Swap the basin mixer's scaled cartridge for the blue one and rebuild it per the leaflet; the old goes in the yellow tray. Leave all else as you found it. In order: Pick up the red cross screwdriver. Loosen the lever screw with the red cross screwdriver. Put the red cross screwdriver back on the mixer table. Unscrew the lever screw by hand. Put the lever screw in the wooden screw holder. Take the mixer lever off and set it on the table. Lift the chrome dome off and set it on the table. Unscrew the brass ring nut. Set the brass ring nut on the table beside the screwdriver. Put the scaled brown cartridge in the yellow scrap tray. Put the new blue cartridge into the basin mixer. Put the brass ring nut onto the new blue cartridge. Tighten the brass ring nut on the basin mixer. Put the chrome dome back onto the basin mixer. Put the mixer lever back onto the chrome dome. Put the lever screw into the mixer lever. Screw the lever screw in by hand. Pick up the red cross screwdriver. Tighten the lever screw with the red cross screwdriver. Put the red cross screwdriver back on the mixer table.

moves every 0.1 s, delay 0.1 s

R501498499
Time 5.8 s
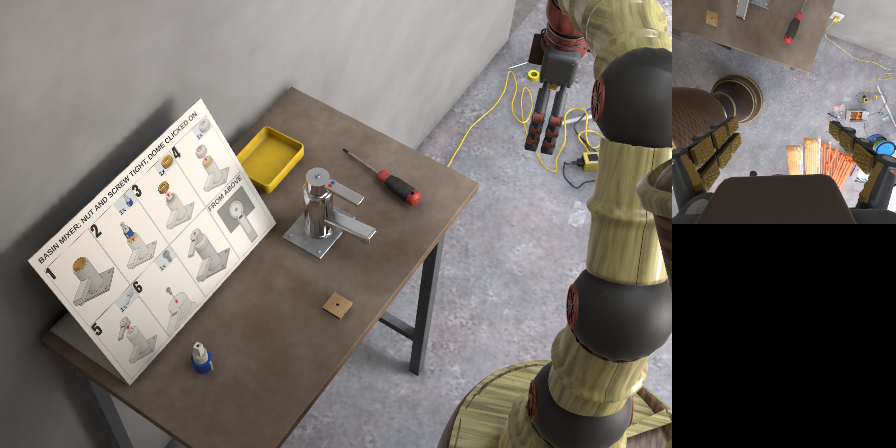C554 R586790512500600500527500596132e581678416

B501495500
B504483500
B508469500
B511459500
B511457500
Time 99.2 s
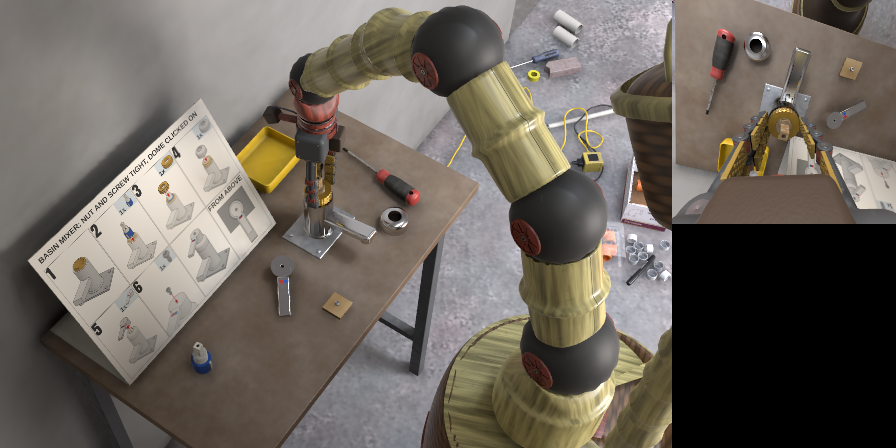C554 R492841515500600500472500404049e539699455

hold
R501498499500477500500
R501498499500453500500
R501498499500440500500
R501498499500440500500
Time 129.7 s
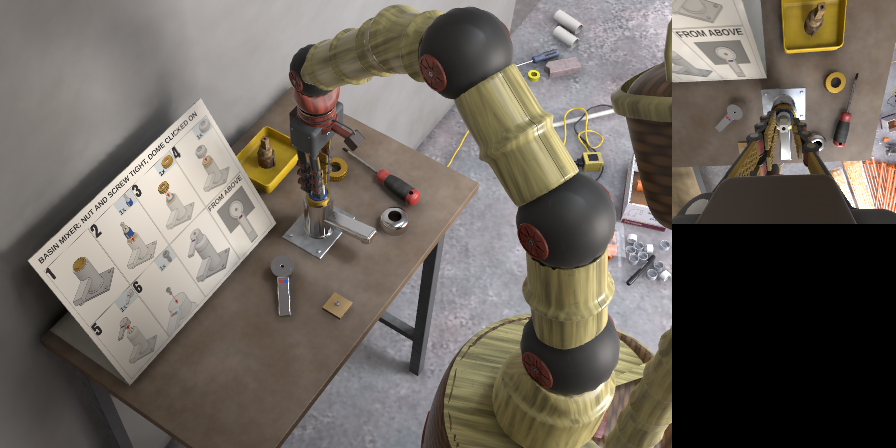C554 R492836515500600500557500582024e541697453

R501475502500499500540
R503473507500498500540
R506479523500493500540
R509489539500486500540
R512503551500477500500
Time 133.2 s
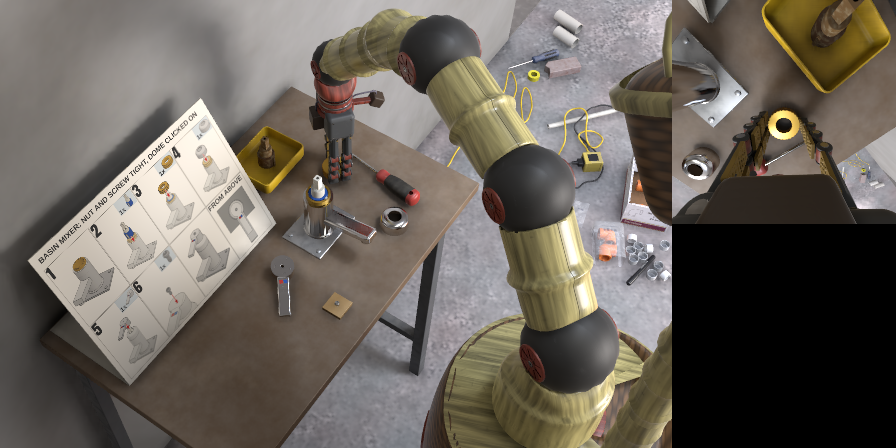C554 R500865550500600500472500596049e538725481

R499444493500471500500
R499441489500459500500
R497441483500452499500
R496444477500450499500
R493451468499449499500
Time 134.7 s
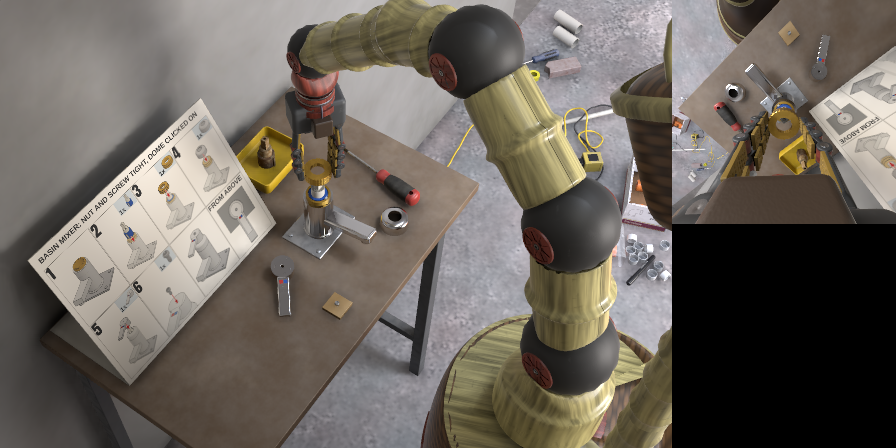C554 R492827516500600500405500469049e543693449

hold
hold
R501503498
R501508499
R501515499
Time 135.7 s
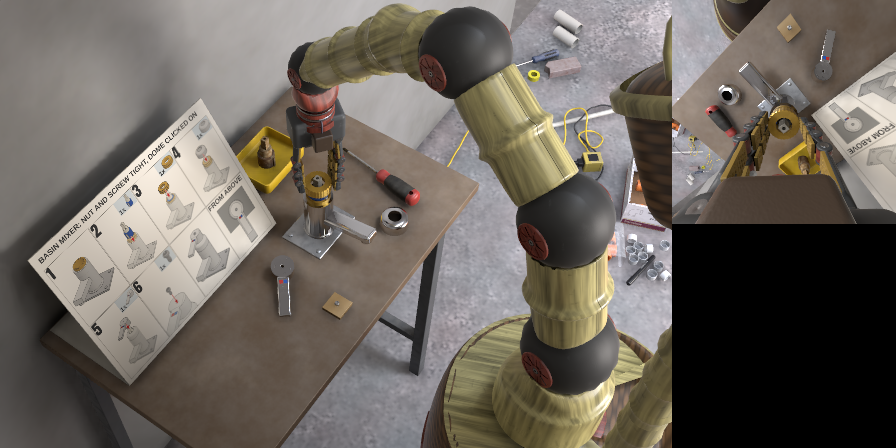C554 R492836515500600500405500469049e541697452

hold
hold
hold
hold
R501499498501500501500
R501501498502500502500
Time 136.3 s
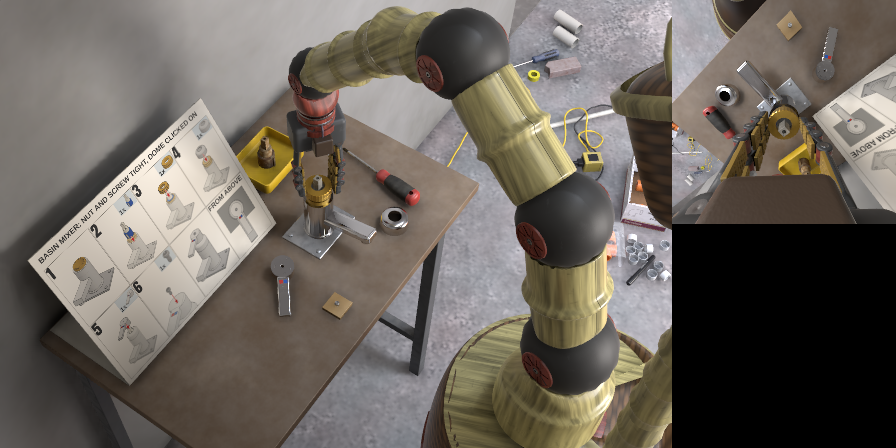C554 R492838515500600500405500469049e540698453

R502502498502500503500
R503501498502500503500
R503501499502500503500
R502500499502500503500
R501500498
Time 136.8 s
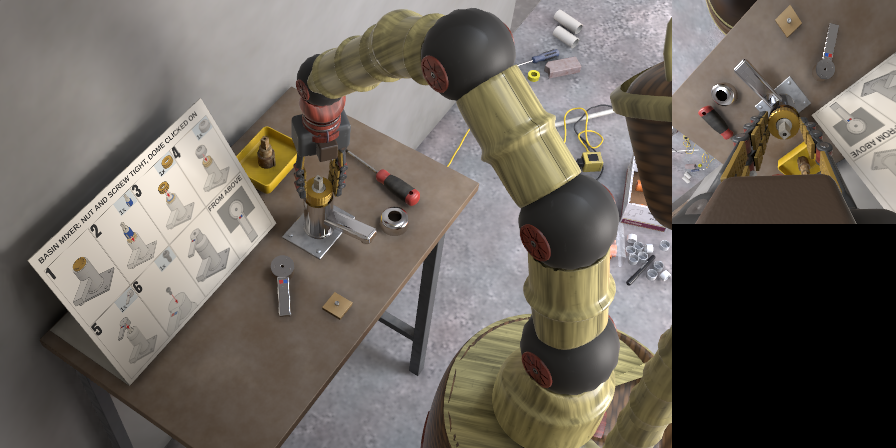C554 R492839515496600503405497469049e542697452

R500500497
R499500498
hold
R500498500499500499500
R499498500499500498500
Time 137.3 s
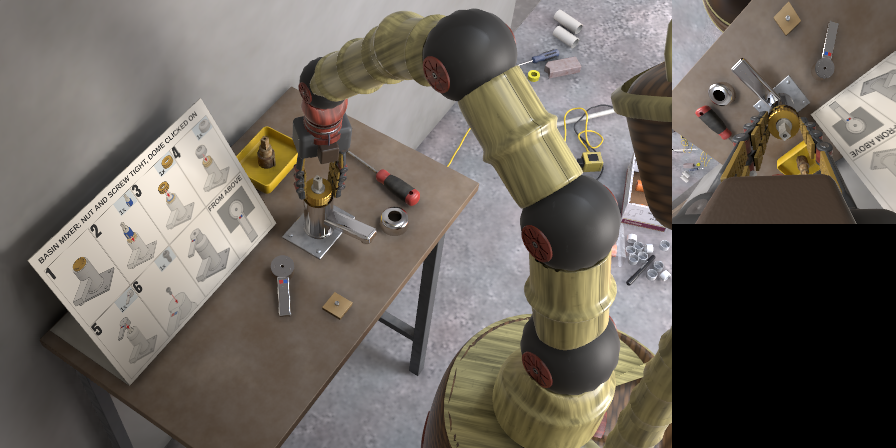C554 R492840515495600504405496469049e542697452

R499498500498500497500
R499498500498500497500
R500499500499500498500
R501500499499500498500
hold
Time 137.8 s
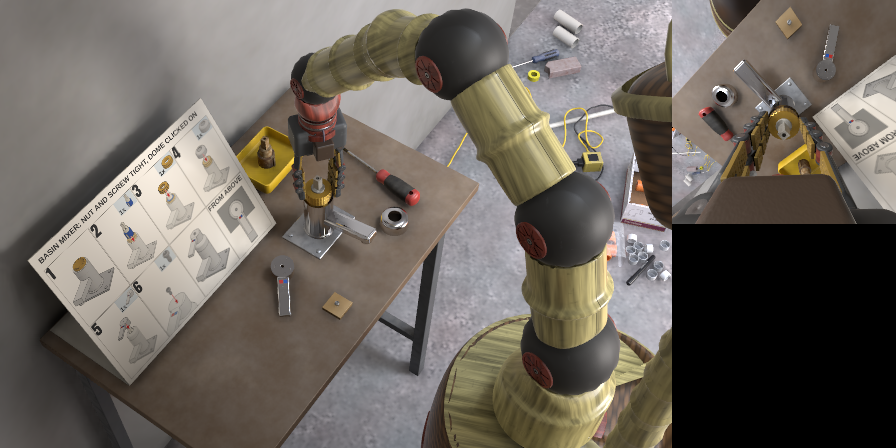C554 R492840515499600500405499470049e540699454

hold
hold
R500499499500523500500
R500499499500546500500
R500499499500559500500
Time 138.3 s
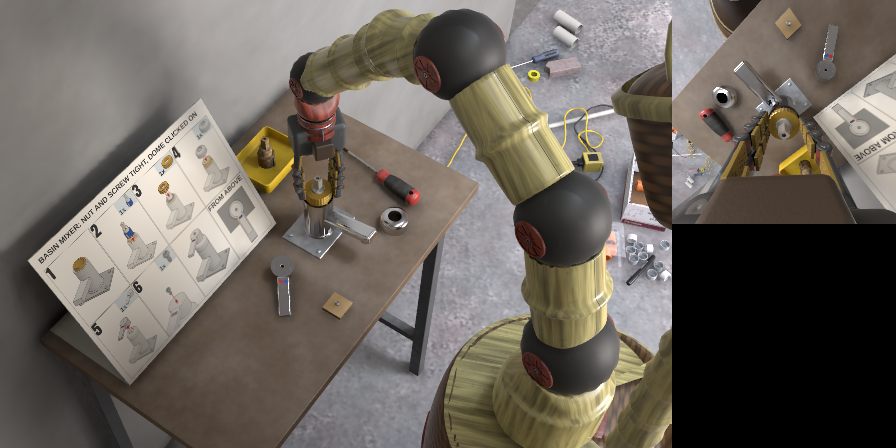C554 R492841515500600500402500479049e539699454

R500499499500560500500
R501499499500561500500
R501499499500561500500
R501499499500560500500
R501499499500560500500
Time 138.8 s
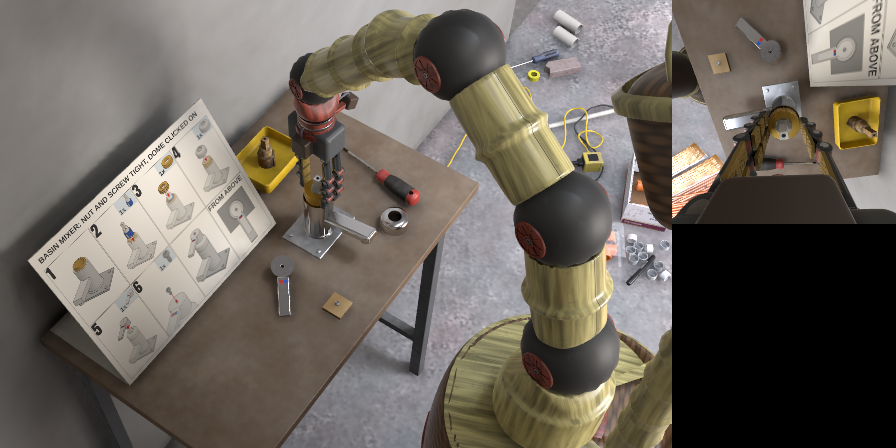C554 R492841515500600500432500573049e539699454

R501499499500560500500
R501499499500560500500
R501499499500560500500
R501499499500561501500
R501499499500561501500
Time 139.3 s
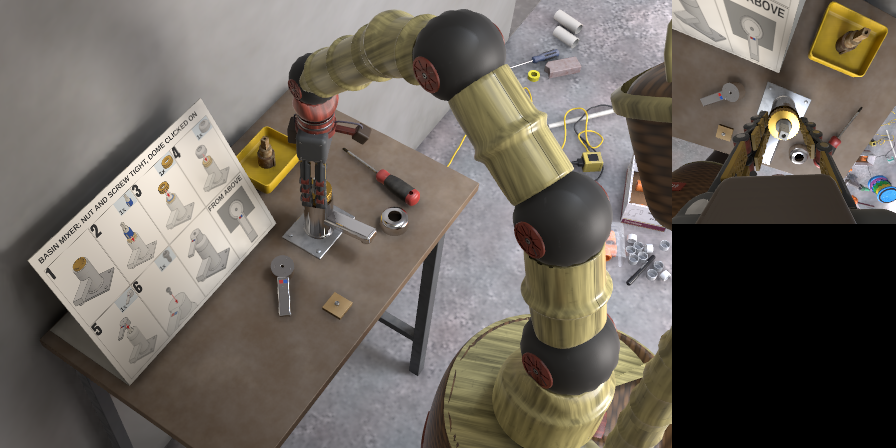C554 R492841515500600500529500596049e539699454

R501498499500560501500
R501498499500560501500
R501498499500560501500
R501498498500560501500
R501498498500560501500
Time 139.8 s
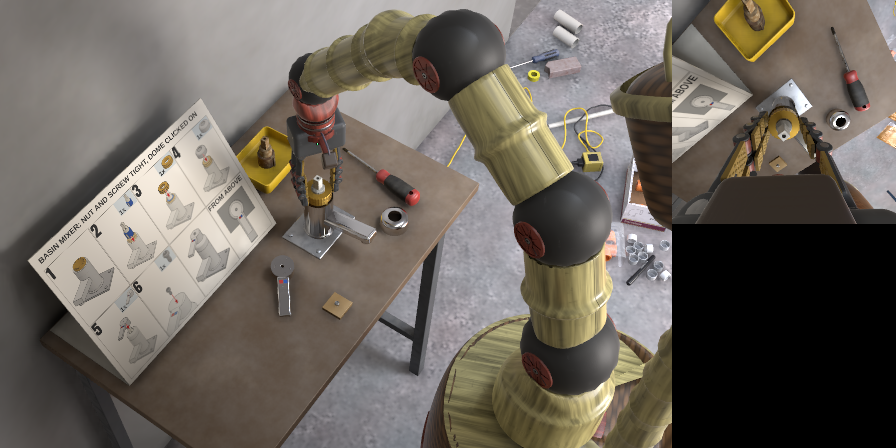C554 R492841515500600500597500523049e539699454

R501498498500561501500
R501498498500561501500
R501498498500560501500
R501498498500560501500
R500498498501560501500
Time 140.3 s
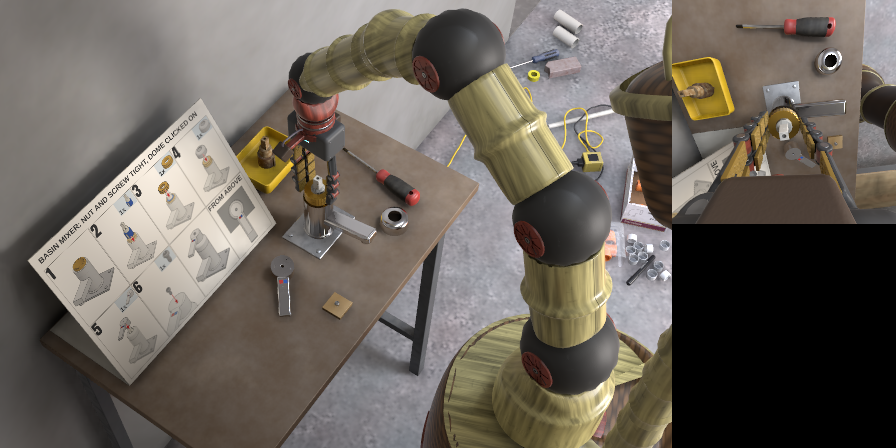C554 R492841515500600500569500428049e539699454

R500498498501557500510
R500498499501537500508
hold
hold
R501498499500500500500
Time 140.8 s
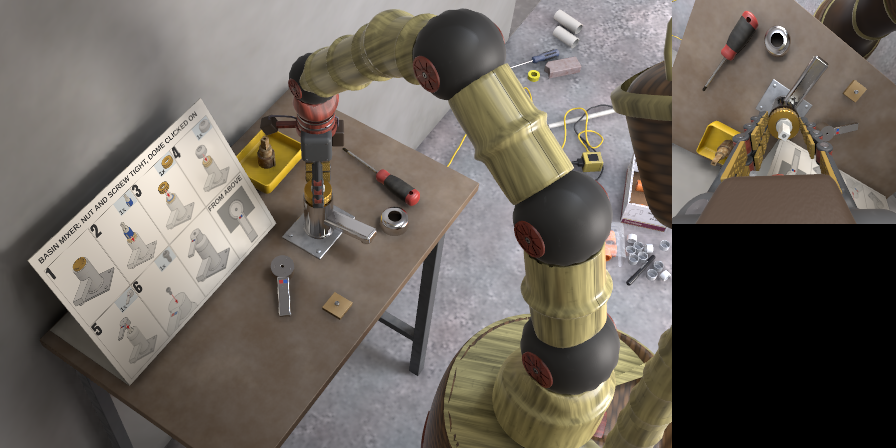C554 R492841515500600500501500400050e539699454

hold
R501499499500496500500
R500498499501477500500
R501498498500456500500
R501498498500443500500
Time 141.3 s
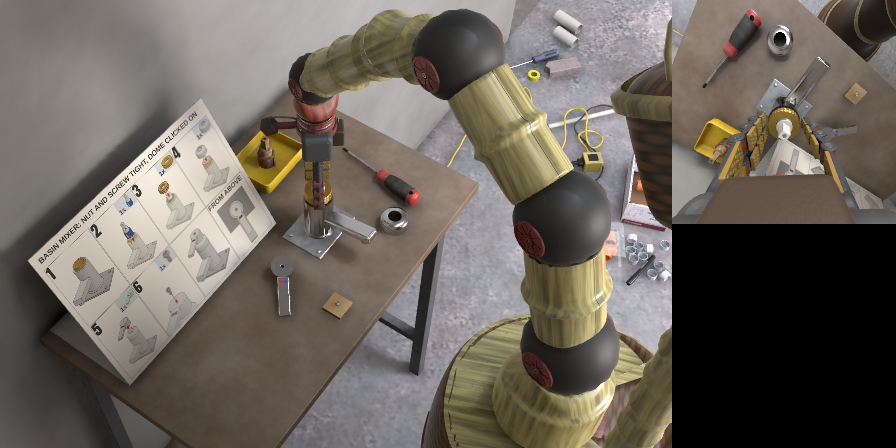C554 R492841515500600500512500401057e539699454

R501499499500440500500
R501498499500439500500
R501498499500439500500
R501498499500440500500
R501498499500440500500
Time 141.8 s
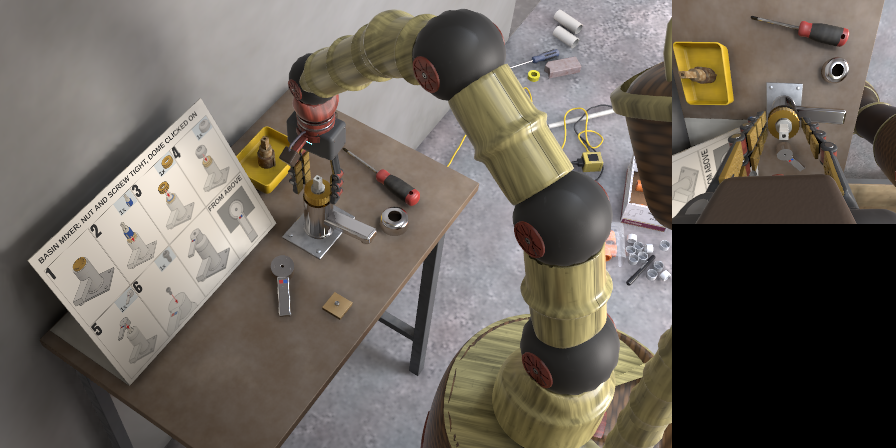C554 R492841515500600500591500459057e539699454

R501498499500440500500
R501498499500440500500
R501498499500440500500
R500498499500440500500
R500498499500440500500
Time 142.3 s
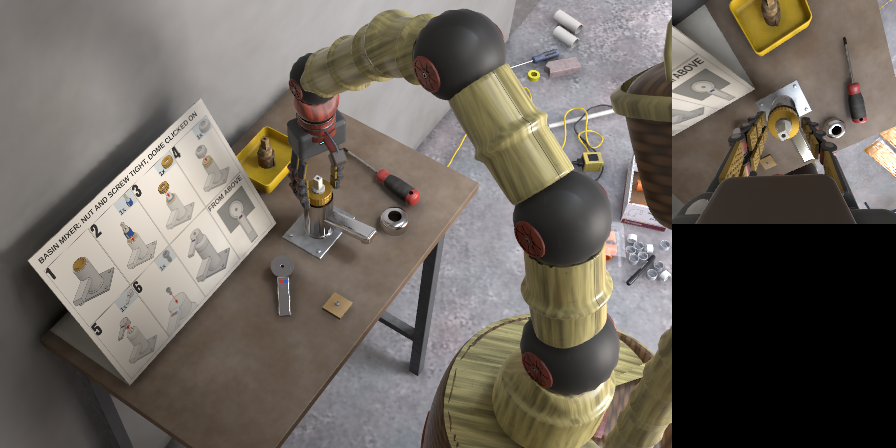C554 R492841515500600500582500558057e539699454

R500498499500440500500
R501498499501440500500
R501498499501440500500
R501499498500440500500
R500498499500440500500
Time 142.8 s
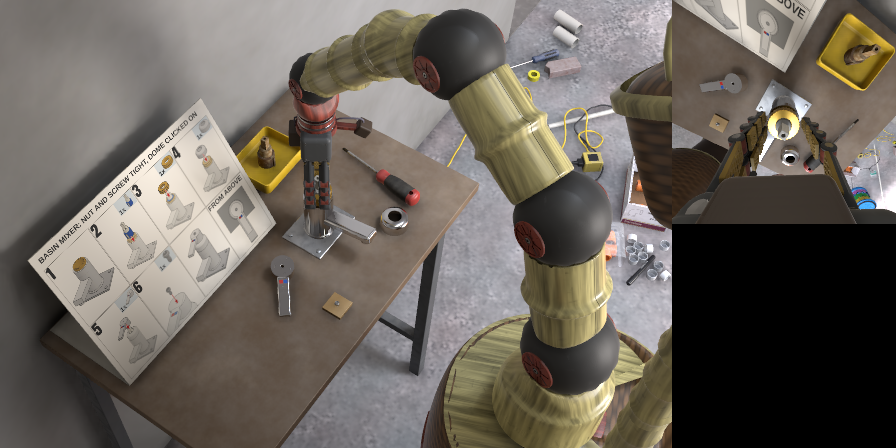C554 R492841515500600500491500600057e539699454

R500498499500440500500
R501498499500440500500
R501498498500440500500
R501498499500440500482
R500498499500440500500
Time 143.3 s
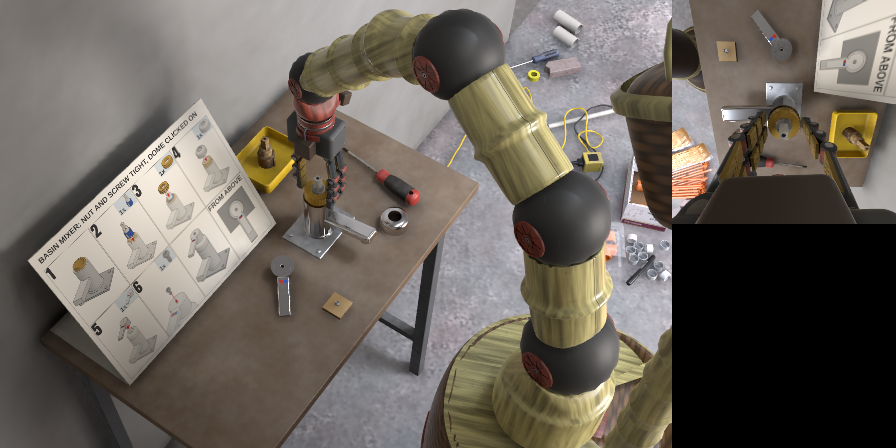C554 R492841515500600500410500543057e539699455

R501498499500443500500
R501499498500463500500
R501498498500484501500
hold
hold
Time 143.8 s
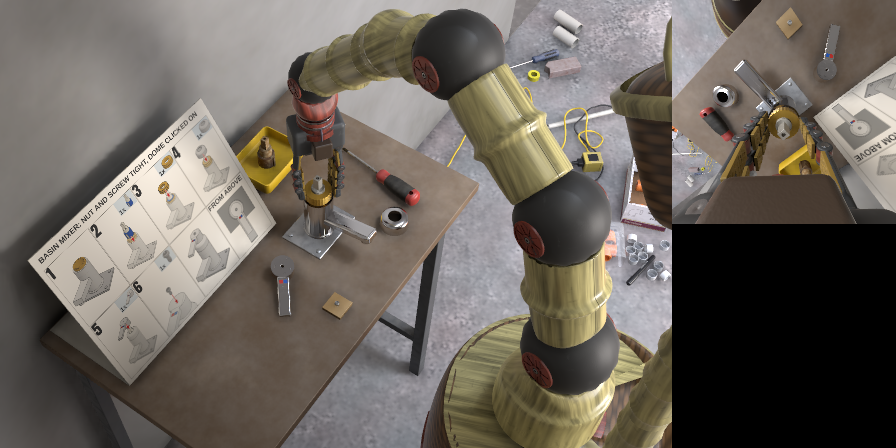C554 R492841516500600500405500469049e539699454

hold
R501498498500501500500
hold
hold
R501499498500523500500
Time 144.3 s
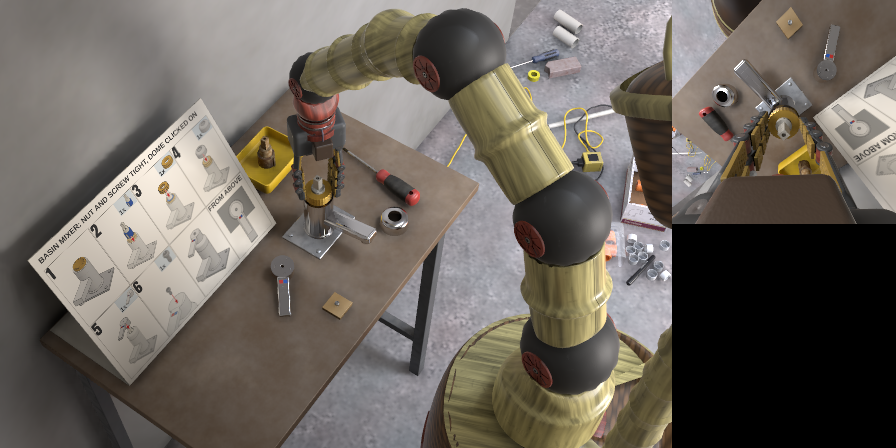C554 R492841516500600500405500469049e539699454

R501499498500546500500
R501499498500560500500
R501499498500561500500
R501499498500561500500
R501499498500561500500
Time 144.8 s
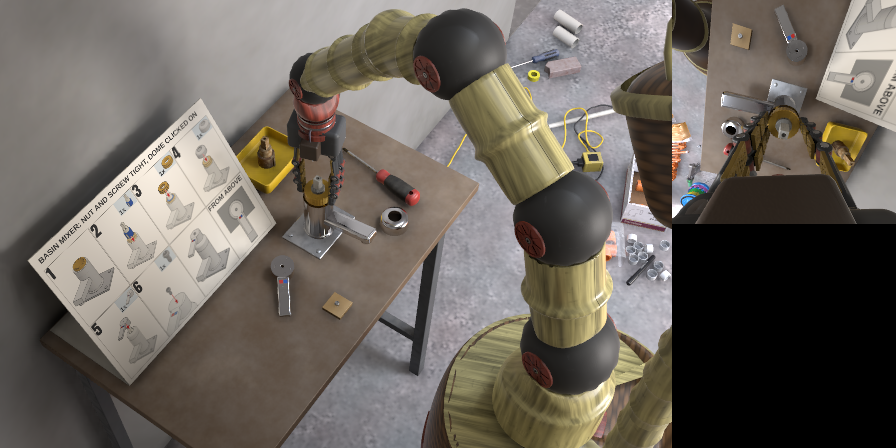C554 R492841516500600500408500539049e539699454

R501499498500561500500
R500499498500561500500
R500499498500561501500
R500499498500561501500
R500499499500561501500
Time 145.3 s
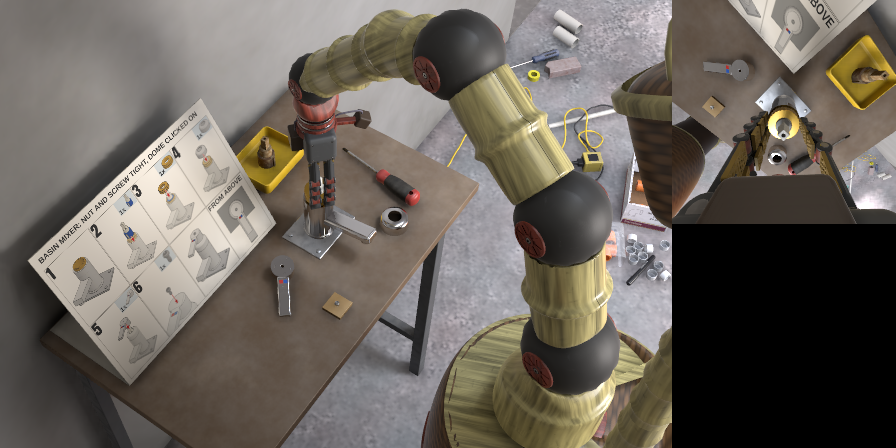C554 R492841515500600500487500599049e539699454

R500499499500561500500
R500499499500561501500
R500499499500561501500
R500499499500561501500
R500499499500560501500
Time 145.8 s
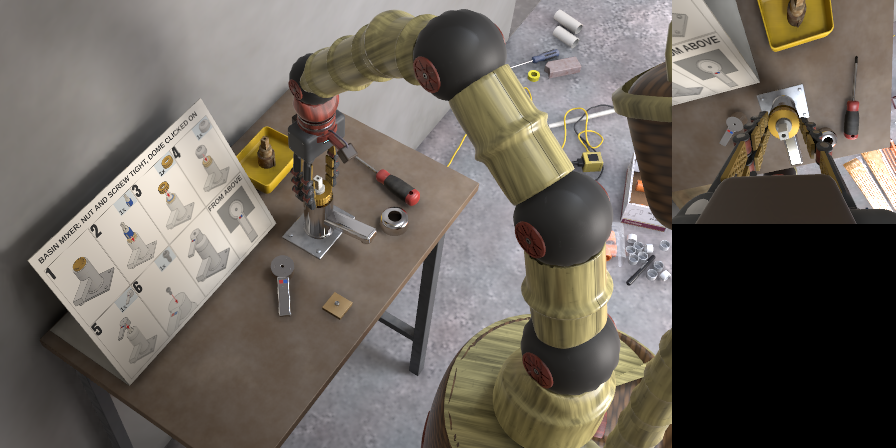C554 R492841515500600500579500561049e539699454

R500499499500560501500
R500499499500560501500
R500499499500561501500
R501499499500561501500
R501499499500560501500
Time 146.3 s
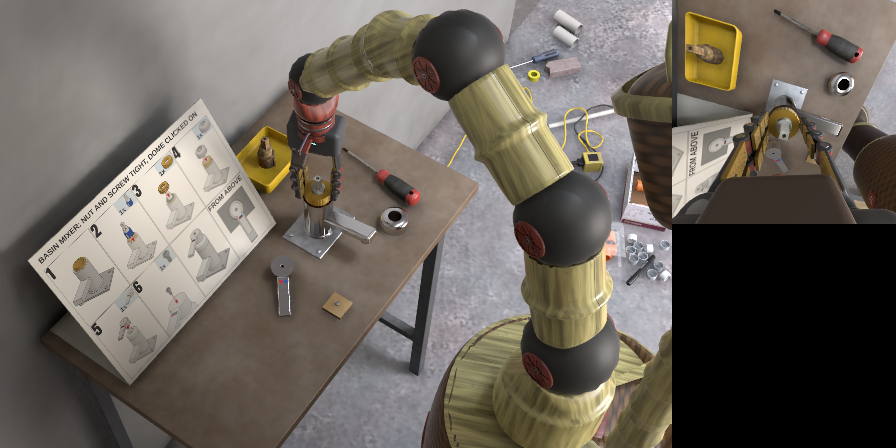C554 R492841515500600500592500462049e539700455

R501499499501560500500
R501499499501560500500
R501499499501557500510
R501499499500537501508
R501499499501516500500
